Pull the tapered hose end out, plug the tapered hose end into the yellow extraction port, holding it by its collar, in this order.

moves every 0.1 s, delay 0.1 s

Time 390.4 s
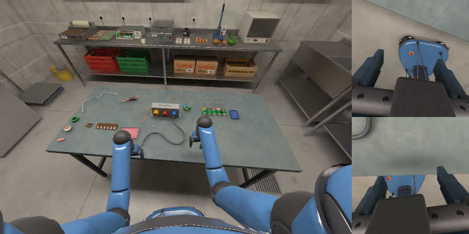C549 R536687351500600500600500507094e547650275 L437687330500600500600500508094e443653254

hold
B502499500
B508497500
B515494500
B521492500
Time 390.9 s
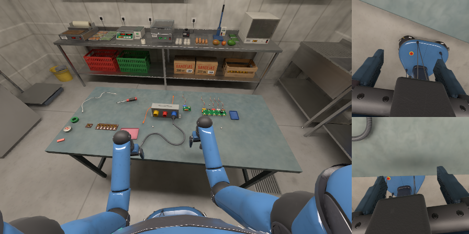C549 R536686352500600500600500507094e548650277 L437687331500600500600500508094e443653256

B527490500
B531488500
B532487501
B532488501
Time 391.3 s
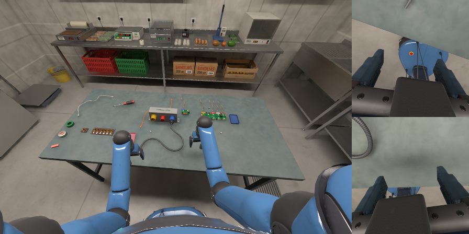C549 R536687351500600500600500507094e547650273 L437687330500600500600500508094e442653252

B530489500
B526490500
B521492500
B514495500
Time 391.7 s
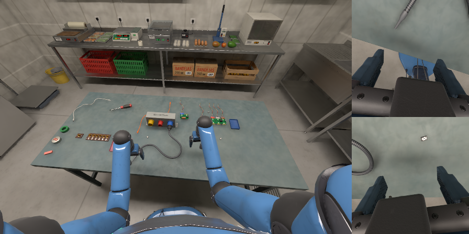C550 R536687351500600500600500507094e547650275 L437687329500600500600500508094e443653253

B507497500
hold
hold
hold
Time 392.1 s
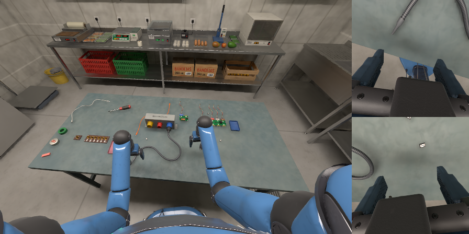C550 R536687351500600500600500507094e547650275 L437687330500600500600500508094e443653254

hold
hold
L509500513504502500468
L519500525509503500500
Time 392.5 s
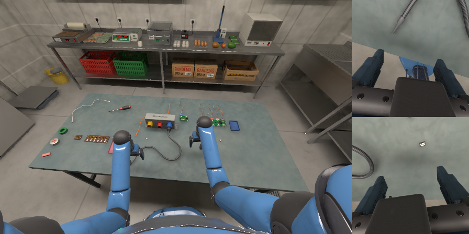C549 R536687351500600500600500507094e547650275 L437687330500600501600500507094e443653254

L527500534512504500500
L532500540514505500500
L535500544514505500500
L535500545513505500500
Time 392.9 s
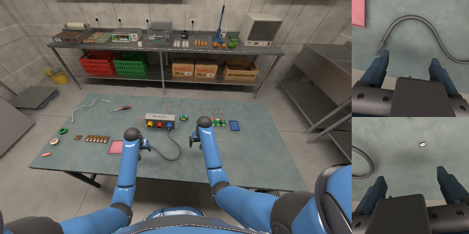C549 R536687352500600500600500507094e547650276 L450687346500598519600499500068e445652258

L535501545512504499500
L535501544511504499500
L535502543509504500500
L535502542508503500500
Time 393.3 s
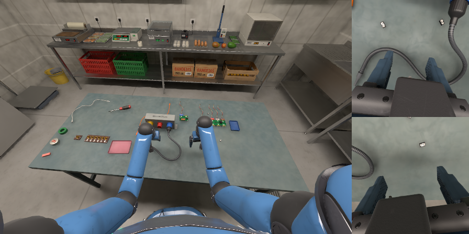C549 R536687351500600500600500507094e547650275 L465688366502594534600500494062e449650267

L534503542507502500500
L533504541505501500500
L527504533503501499500
L520504523502501499500
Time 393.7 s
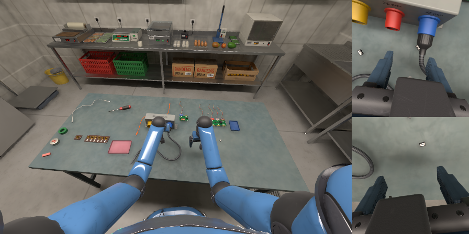C549 R536687351500600500600500507094e547650275 L480690384503591542600500492062e455644281

L510502511
hold
hold
hold
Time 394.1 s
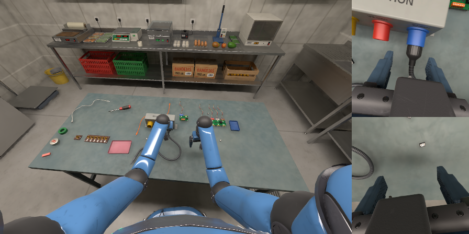C549 R536687351500600500600500507094e547650275 L484690388504590543600500491062e458641286

hold
L504509503500500500497
L508518505500500500497
L508522507
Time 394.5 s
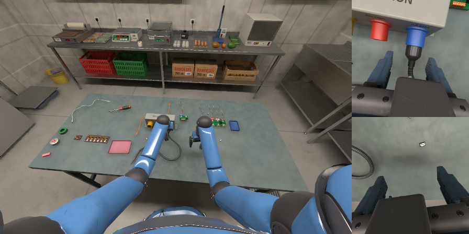C549 R536687352500600500600500507094e547650276 L485693389504590543600500491062e458640287

L505523509500499500500
L502519508
L500513505
L500506502
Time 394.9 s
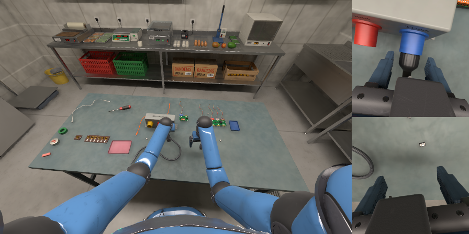C549 R536687351500600500600500507094e547650275 L487702392504590543600500492059e460637291

L500501500
hold
L500500499500500500460
L500500500500500500460
L500500500500500500460
hold
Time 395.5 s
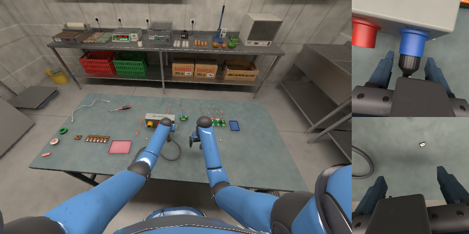C549 R536687352500600500600500507094e547650276 L487703392504590543600500492059e461636292

L500499500500500500460
L500499500500500500460
L501499500500501500490
L501499500501501500490
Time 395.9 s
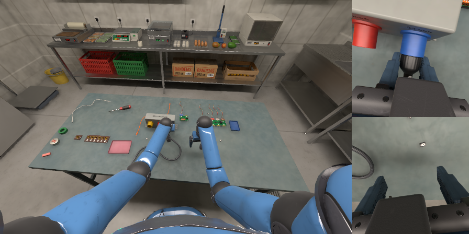C549 R536687351500600500600500507094e548650275 L487703392503590543600500492038e461636292

L501499500501500500490
hold
hold
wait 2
L502499500500500500510
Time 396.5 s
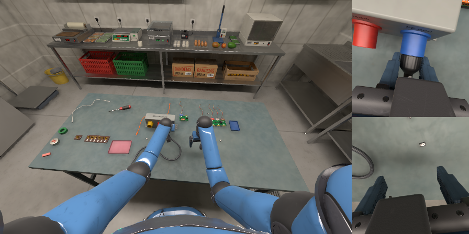C549 R536687351500600500600500507094e547650275 L486703392503590543600500492037e461636292

L502499500500500500507
hold
hold
L499500499
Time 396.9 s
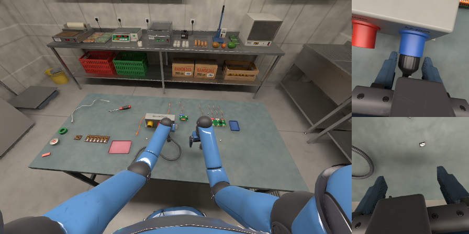C549 R536687351500600500600500507094e547650275 L487703392503590543600500492048e461636292

L499500498
L499500498500500500460
L499499499500500500460
L501499499500500500466
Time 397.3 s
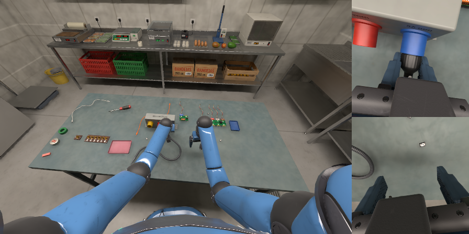C549 R536687351500600500600500507094e548650275 L486703392503590543600500492033e461637291

hold
hold
hold
L500500496
L499501493
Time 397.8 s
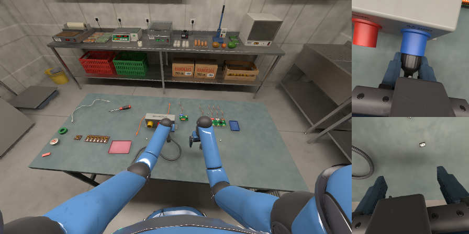C549 R536687351500600500600500507094e547650275 L486703392503590543600500492033e460637291

L499501488
L499500483
L499500478
L498500476
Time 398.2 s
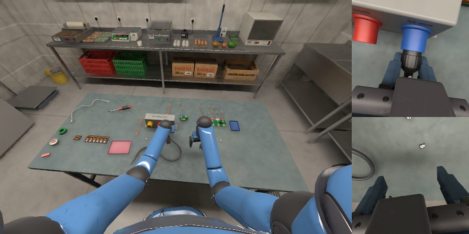C550 R536687351500600500600500507094e547650274 L486703388503590544600500492033e459639287

L498500475
L497500478
L491501480
L483502481
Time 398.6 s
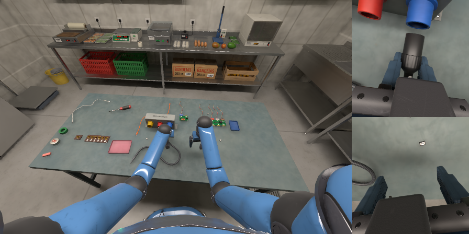C549 R536687352500600500600500507094e547650276 L485703380503590544600500492033e457644281

R500500501 L470501484
L458500488
L452499492
L450499497
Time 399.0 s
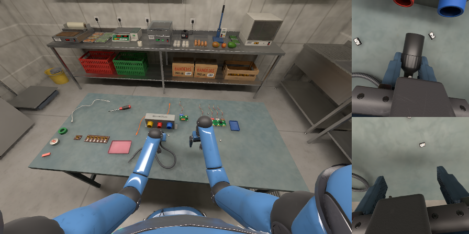C549 R536687351500600500600500507094e547650275 L470704373504590543600500492033e451649270

L451500502
L456501507
L470500514
L483499519
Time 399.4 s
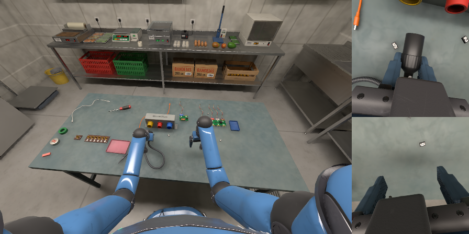C549 R536687351500600500600500507094e547650276 L450704375504590543600500492033e445650269

L493499521
L500499521
L502499517
L502499511
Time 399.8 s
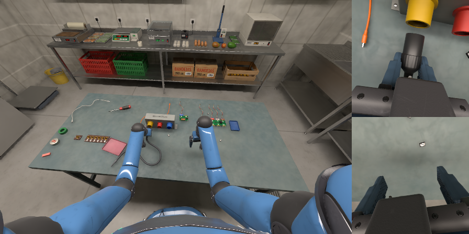C549 R536687351500600500600500507094e547650275 L447704384503590543600500492033e444646278

L501499505
L500499502
hold
hold
L500500500
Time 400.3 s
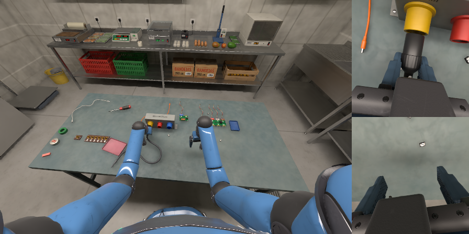C549 R536687351500600500600500507094e547650275 L448704387503590543600500492033e445644282

L500500502
L501499504
L501499505
L500500505
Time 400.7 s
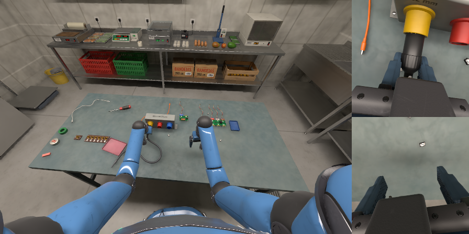C549 R536687351500600500600500507094e547650275 L448703388503590543600500492033e445644282

L500500505
L501500505
L501500506
L500500505
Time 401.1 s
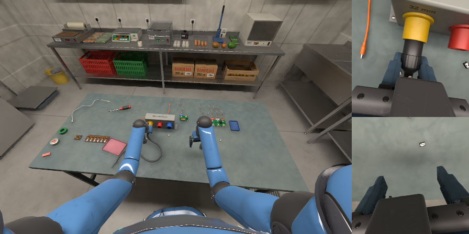C549 R536687351500600500600500507094e547650276 L448704390503590543600500492033e445643285

L500500506
L501500508
L501500509
L500500509
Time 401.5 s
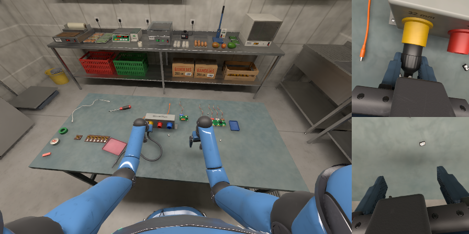C549 R536687352500600500600500507094e547650276 L448703393503590543600500492033e445641288

L500500508
L501500510
L501500512
L501500514
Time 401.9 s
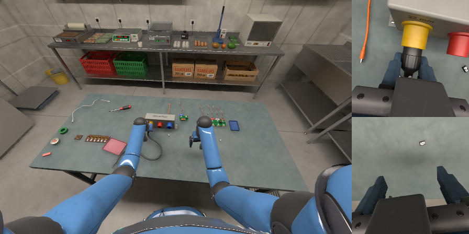C549 R536687352500600500600500507094e547650277 L448704395503591542600500492033e445640292

L501500515
L501500515
L501500513
L501500513
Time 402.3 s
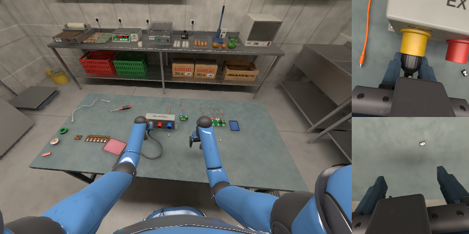C549 R536687352500600500600500507094e547650276 L449703396503591542600500492033e445638293

hold
hold
hold
hold
